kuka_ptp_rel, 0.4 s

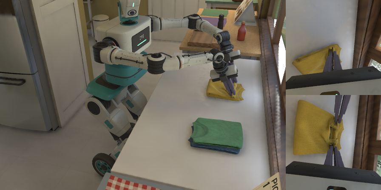R joints 90 4 -90 50 88 -62 -55, 673 39 799, 35 31 -88, 91 14 40, 6. L joints 90 39 -90 80 -95 59 -43, 654 167 800, 43 -28 -86, 90 14 40, 4. Torso joints 203. Base. Camera 888 -1305 1601, -42 74 -53, 88 48 -3

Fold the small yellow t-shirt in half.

R: PTP_REL {A1 0.97, A2 0.52, A3 0.88, A4 0.77, A5 0.33, A6 -1.03, A7 0.31}
R: GRIP(29.9)
L: PTP_REL {A1 1.09, A2 0.64, A3 0.51, A4 1.30, A5 0.10, A6 0.95, A7 0.61}
L: GRIP(29.8)
